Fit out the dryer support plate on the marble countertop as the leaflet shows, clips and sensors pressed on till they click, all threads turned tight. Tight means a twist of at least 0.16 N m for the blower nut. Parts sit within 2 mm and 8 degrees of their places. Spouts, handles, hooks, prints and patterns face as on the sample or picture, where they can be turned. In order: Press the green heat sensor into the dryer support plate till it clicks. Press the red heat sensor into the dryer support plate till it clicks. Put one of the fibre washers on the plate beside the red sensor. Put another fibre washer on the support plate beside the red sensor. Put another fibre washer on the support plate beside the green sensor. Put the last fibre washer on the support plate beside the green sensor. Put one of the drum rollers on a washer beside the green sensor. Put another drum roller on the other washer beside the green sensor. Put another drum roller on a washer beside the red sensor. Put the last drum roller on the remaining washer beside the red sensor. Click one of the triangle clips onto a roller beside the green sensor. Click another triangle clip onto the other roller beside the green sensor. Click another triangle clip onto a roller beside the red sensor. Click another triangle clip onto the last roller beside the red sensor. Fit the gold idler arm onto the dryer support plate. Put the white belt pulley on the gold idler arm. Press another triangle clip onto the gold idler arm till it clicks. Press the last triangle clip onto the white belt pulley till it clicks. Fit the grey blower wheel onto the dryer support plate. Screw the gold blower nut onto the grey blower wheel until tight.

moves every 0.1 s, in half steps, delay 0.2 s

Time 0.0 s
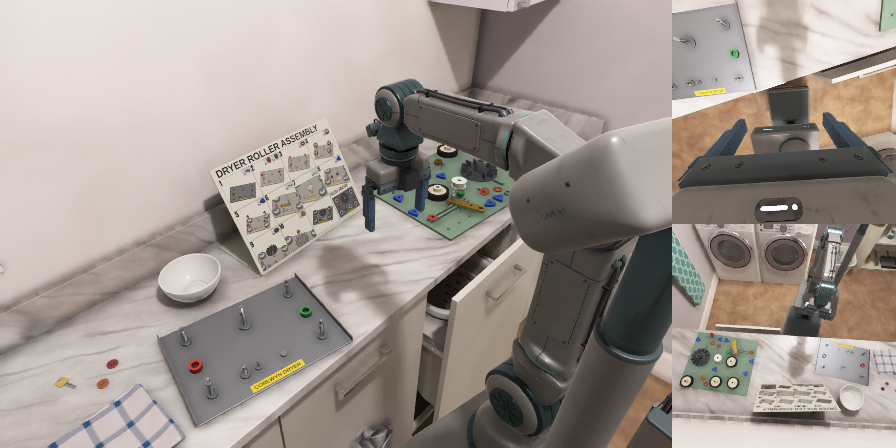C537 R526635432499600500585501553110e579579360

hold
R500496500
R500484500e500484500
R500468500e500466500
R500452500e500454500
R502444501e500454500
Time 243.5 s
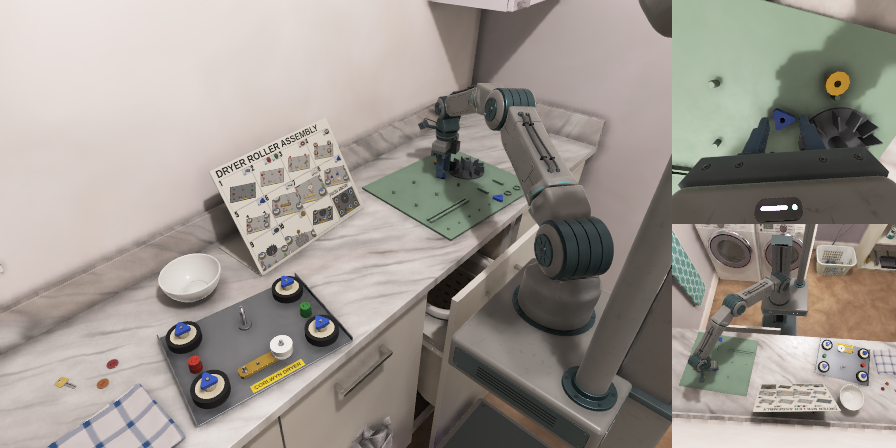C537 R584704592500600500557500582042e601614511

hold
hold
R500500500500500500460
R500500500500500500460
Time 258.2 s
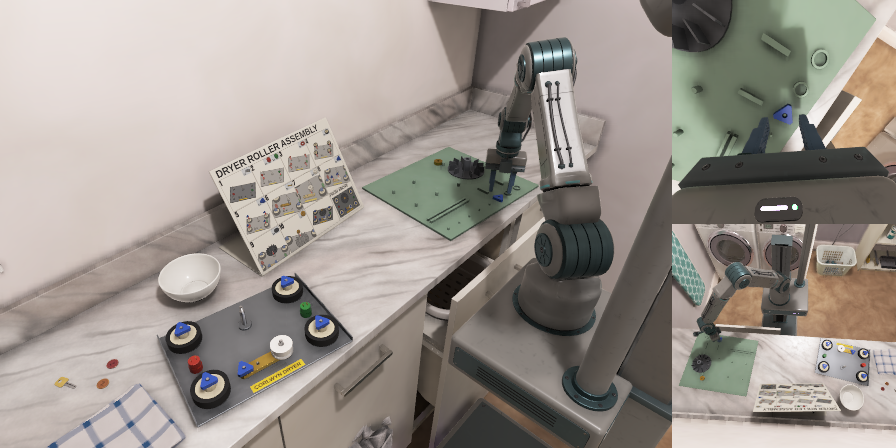C537 R621699555500600500596500474042e608581490

R498512499
R496524498
R496528498
R498524499
R500518500
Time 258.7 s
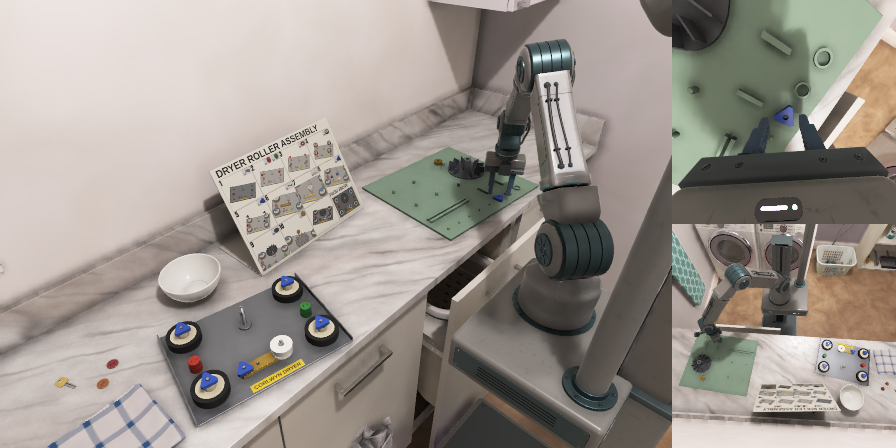C537 R621702555500600500596500473042e608582491

R500512500
hold
hold
R500500500500500500460
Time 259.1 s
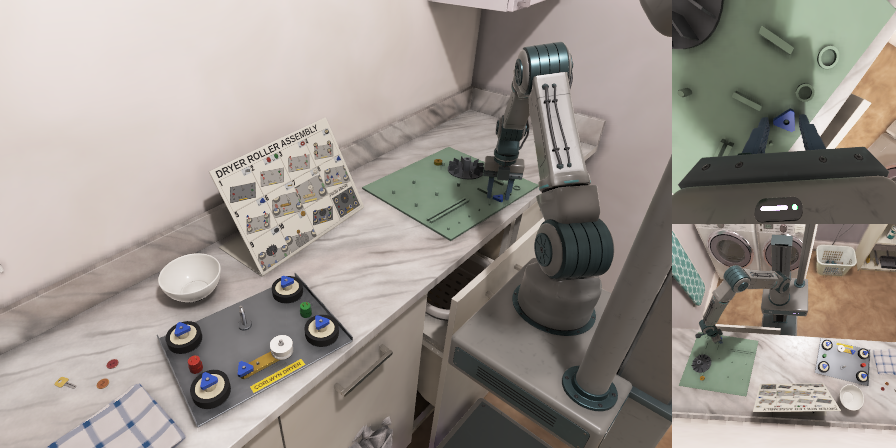C537 R621705555500600500596500473042e608584493

R500500500500500500460
R500500500500500500470
hold
hold
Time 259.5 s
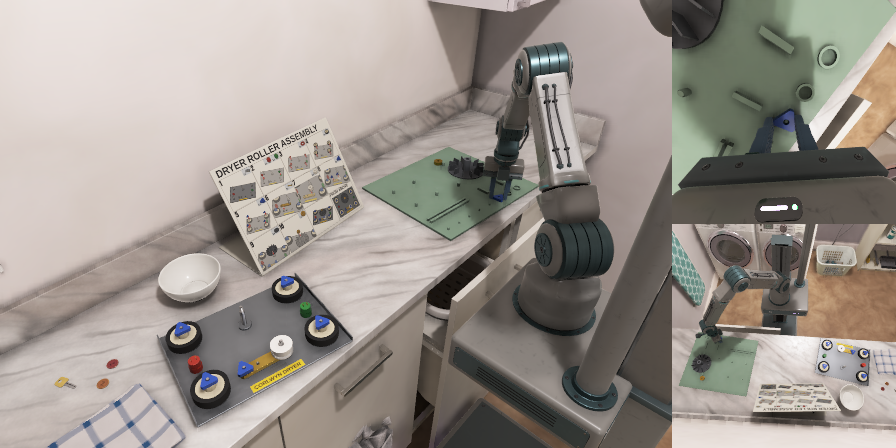C537 R621705555500600500596500473030e608584493

hold
R500478500
R496452498
R486426487500498500500
R471418471500494500500
R448440450500488500500
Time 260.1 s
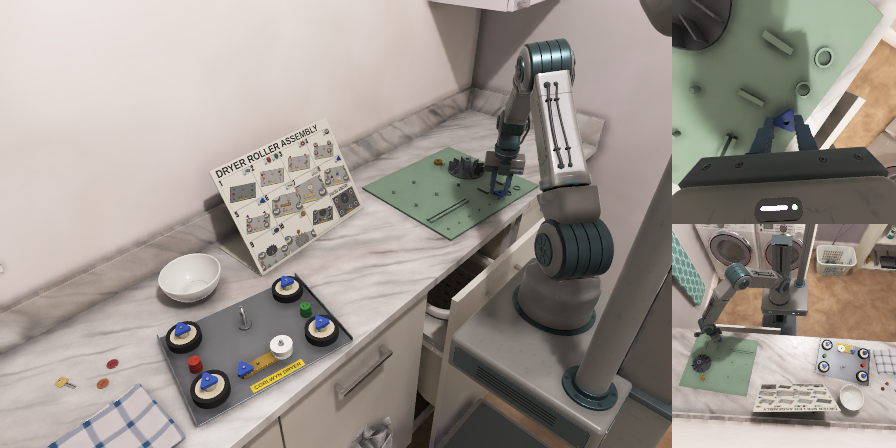C537 R620699555500600500596500474030e608582491

R429472430500482500500
R419496419500478500500
R415500417500476500500
R415500417498478499500
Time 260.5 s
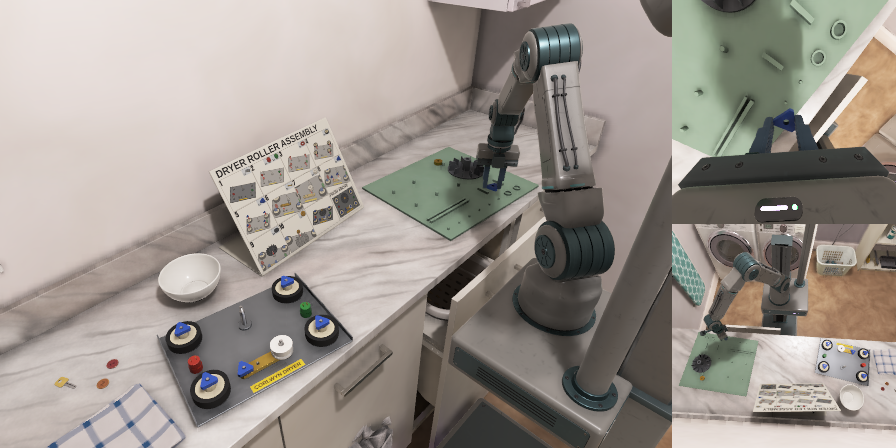C537 R609689544500600500599500483030e604572479

R415500417498478499500
R414500419499478502500
R417500418499478502500
R417500418500478500500
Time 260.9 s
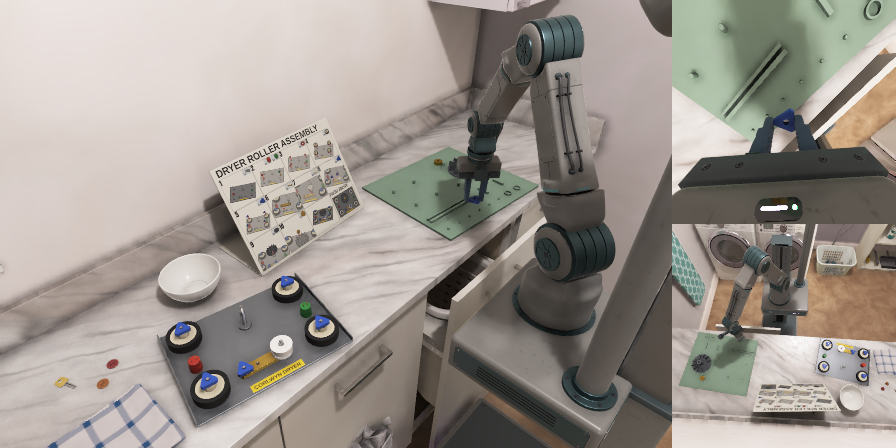C537 R591689527501600500600499499030e599565468

R416500420500478500500
R414500419500478500500
R416500420499478502500
R417500418497478501500
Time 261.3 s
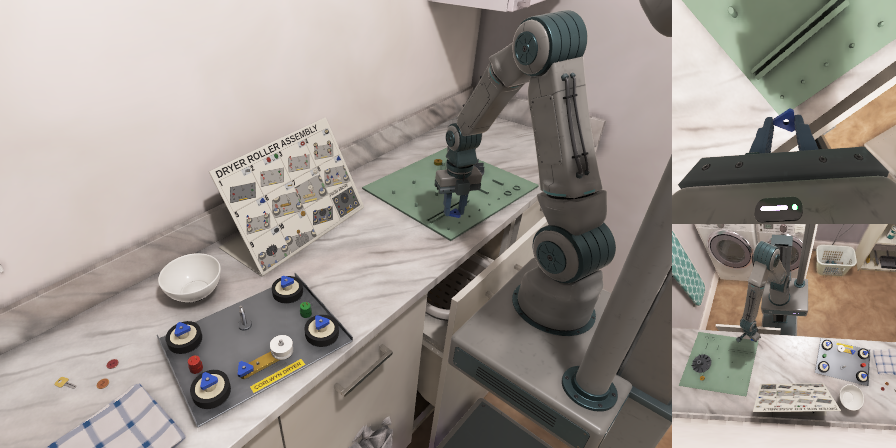C537 R574689510500600501599500515030e594562459

R417500418498478499500
R414500419500478500500
R414500419500478500500
R416500420499478502500
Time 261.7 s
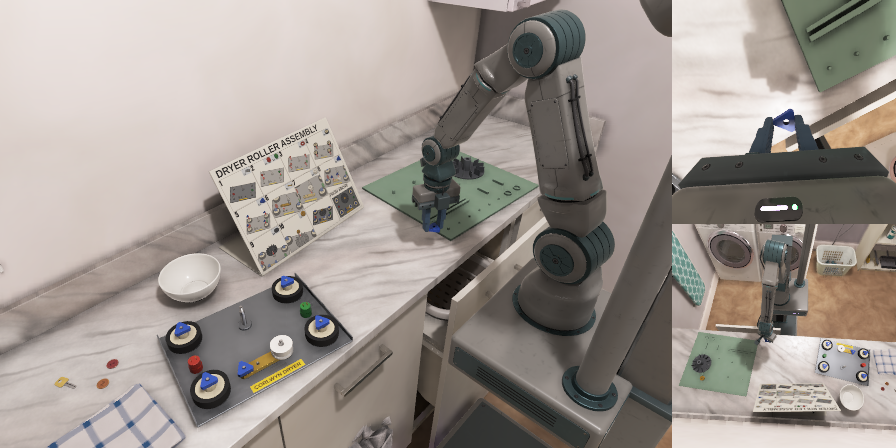C537 R559689495500600500596500528030e590560451

R416500420499478502500
R416500420500478500500
R416500420500478500500
R416500420500478500500
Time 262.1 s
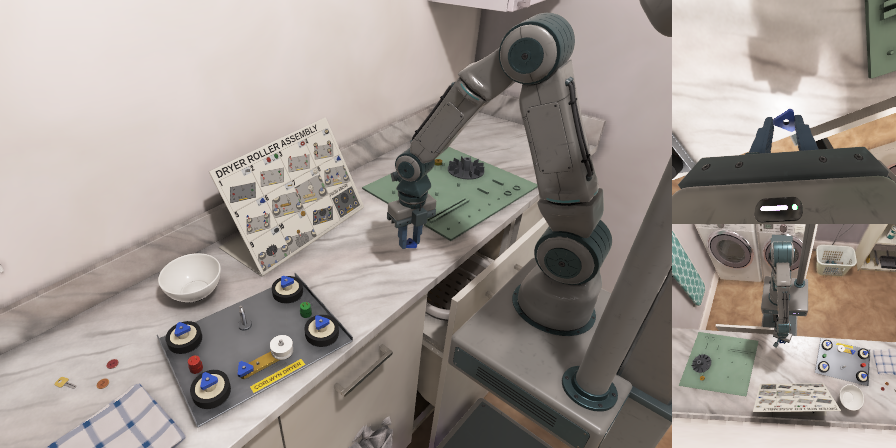C537 R539689476500600500590500544030e584560445

R416500420499478502500
R415500417499478502500
R415500417500478500500
R416500420500478500500
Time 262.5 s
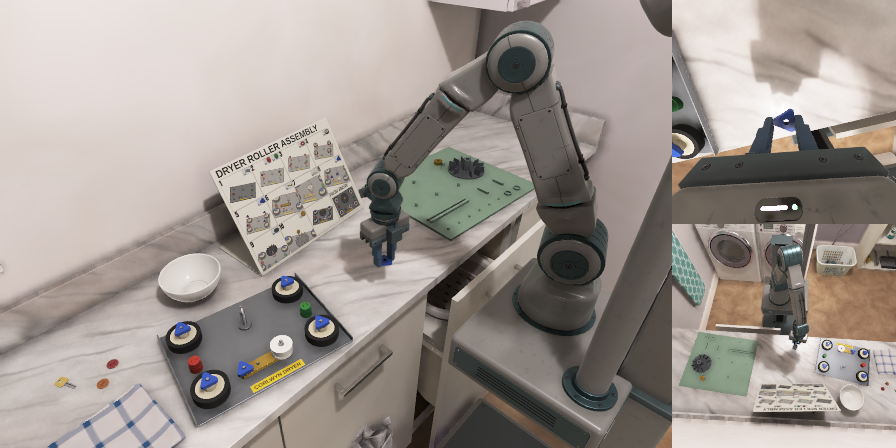C537 R522689460500600500582500558030e576562441

R416500420500478500500
R416500420499478502500
R414500419499478502500
R415500417500478500500
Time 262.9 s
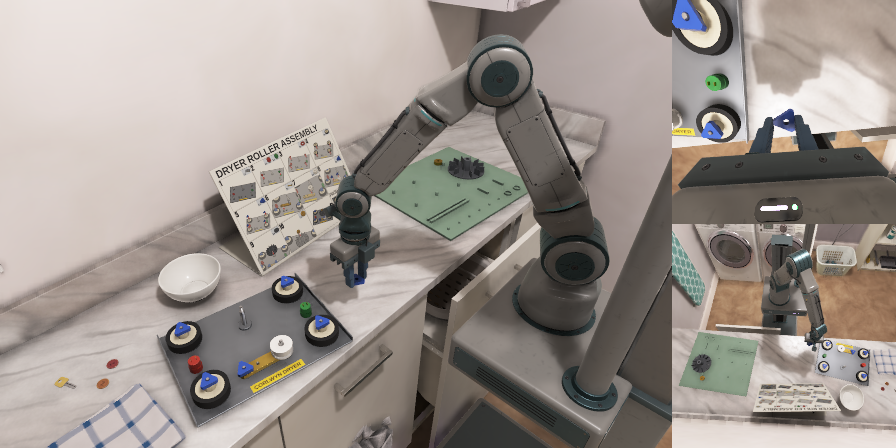C537 R505689443500600500572499570030e566565436

R414500419500478500500
R414498419500478500500
R414498419499478502500
R415500417499478502500
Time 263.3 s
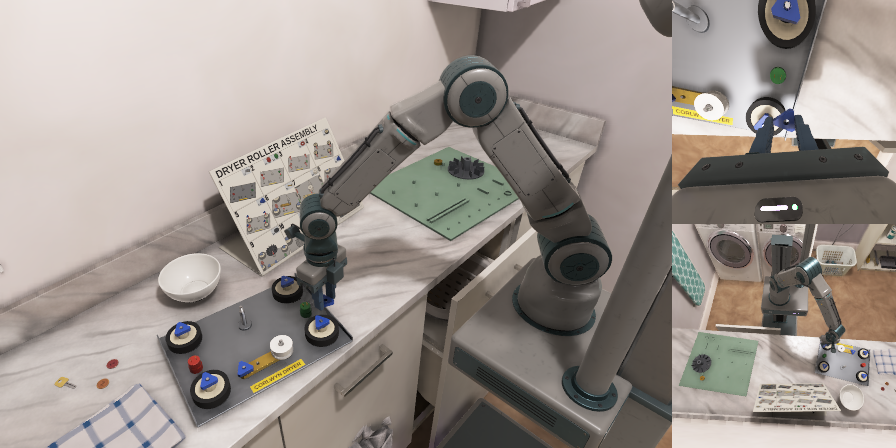C537 R489689428501600500561499579030e556572431

R420502421499478502500
R436510438500482500500
R457518458500488500500
R479520479
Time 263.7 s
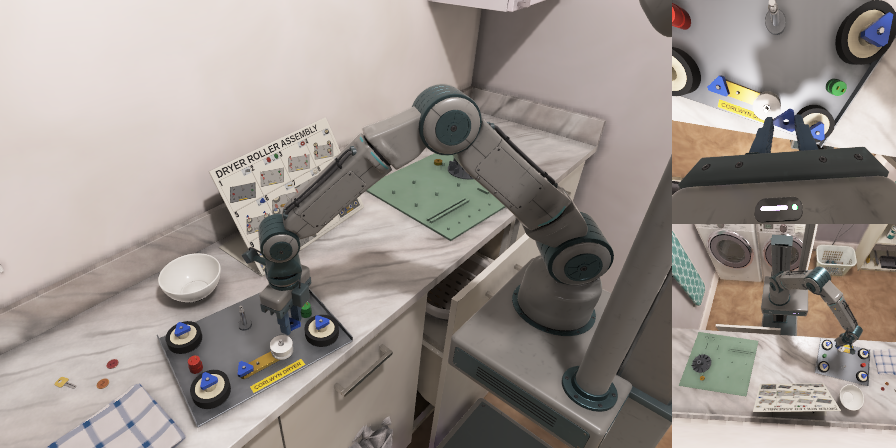C537 R470689409500600500547500588030e545581425

R493514492
R500508500
hold
R501500503
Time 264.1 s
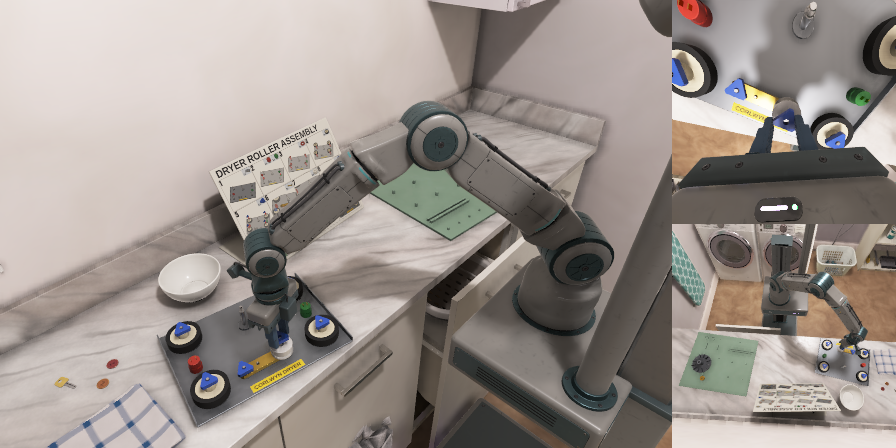C537 R466693405500600500543500590030e539587422

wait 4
R499502502
R499504502
R499508502
R499510502
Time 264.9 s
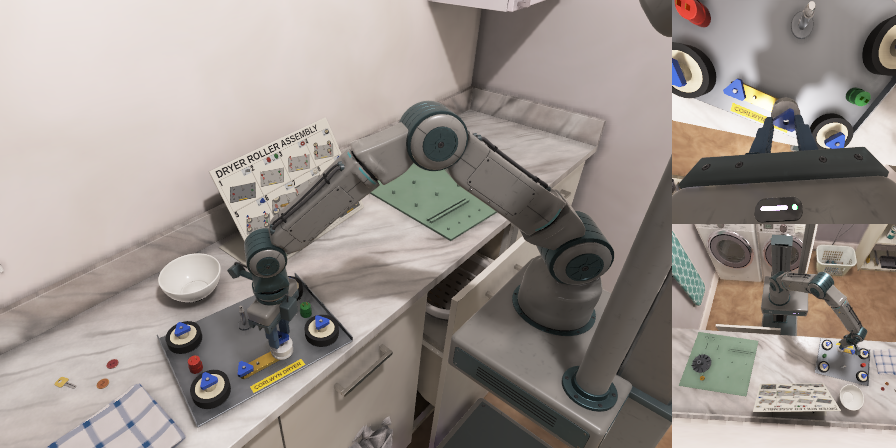C537 R466693406500600500544500590030e539587422

R500508500
R500504500
hold
hold
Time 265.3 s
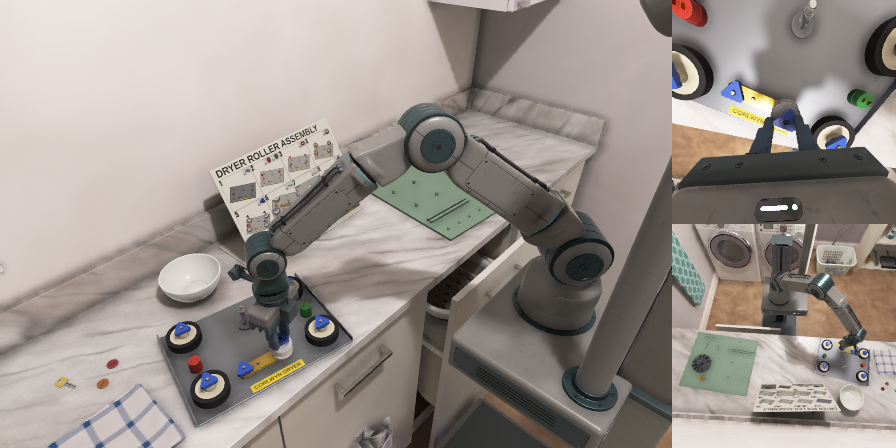C537 R466695406500600500544500590030e538588422

R500506500
R500512500
R500516500
R500516500
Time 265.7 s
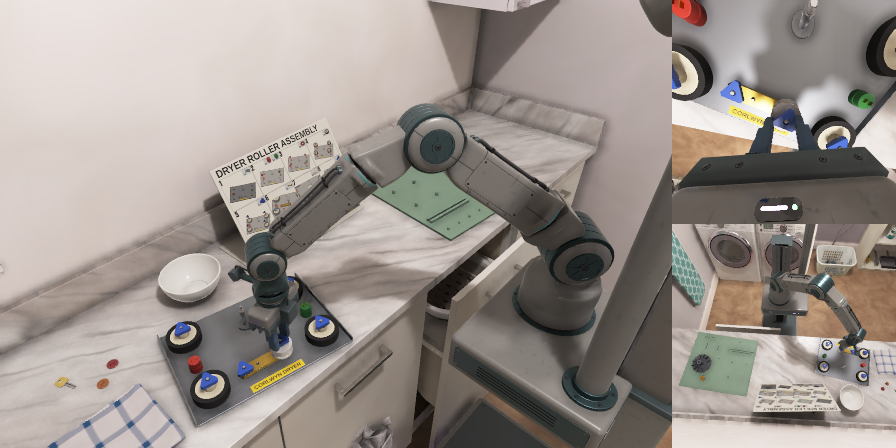C537 R466695406500600500544500590030e538588422

R500524500
R500528500
R502532501
R499534502
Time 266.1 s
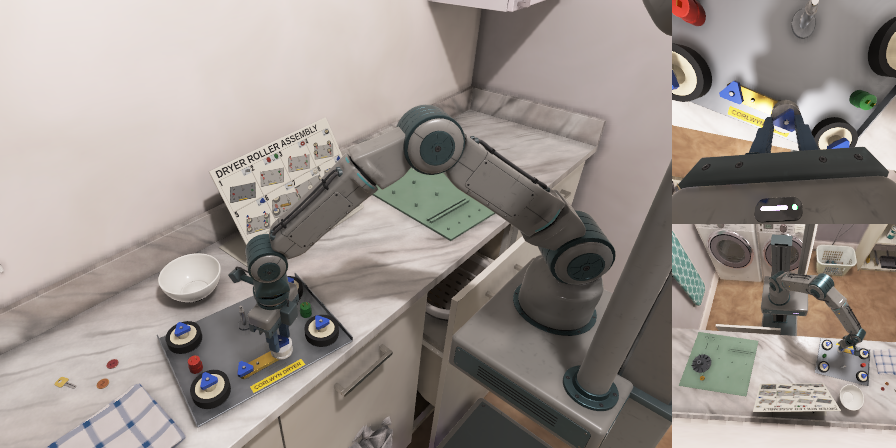C537 R466696406500600500544500590030e538588422

hold
hold
R500520500
R500508500
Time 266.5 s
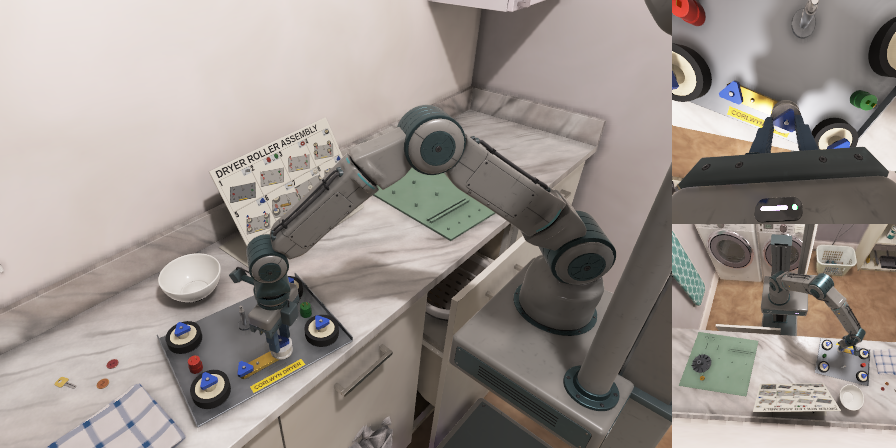C537 R466697406499600500544500590030e538589422

R500500500
R500494500
hold
hold
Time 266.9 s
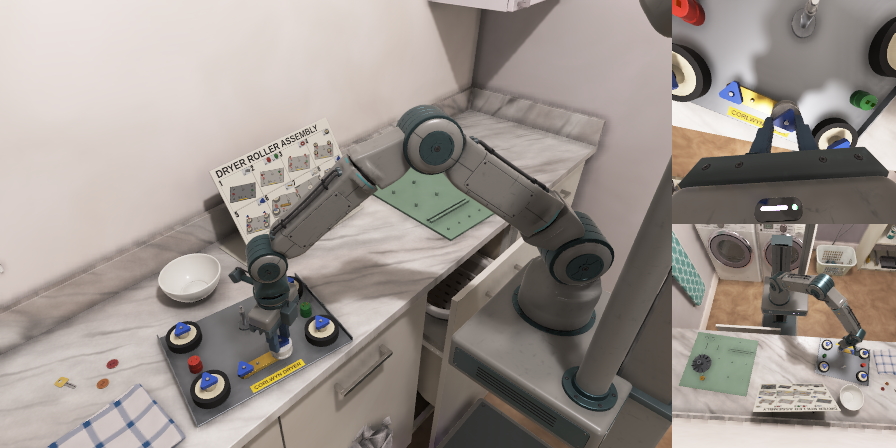C537 R466696406500600500544500590030e538588422

hold
R502498501499500502510
R502496501
R503480503
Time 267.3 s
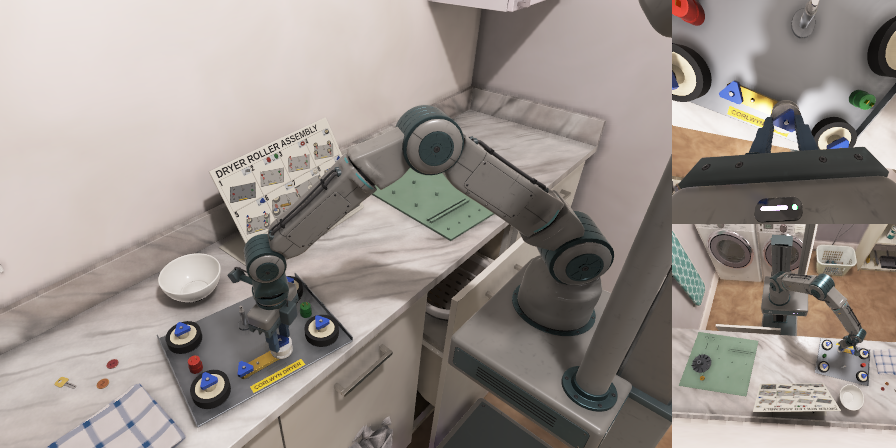C537 R466696406501600500544499590030e538588422

R507462510
R526462538
R550474569502500501500
R565488589
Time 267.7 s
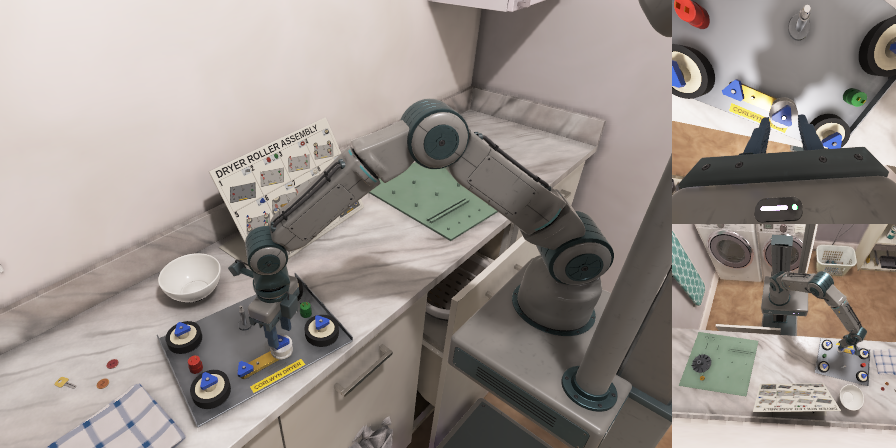C537 R467692407500600500544500590040e540586423

R568494593501502503500
R569500593
R569500593
R569500593500500500500e547472546
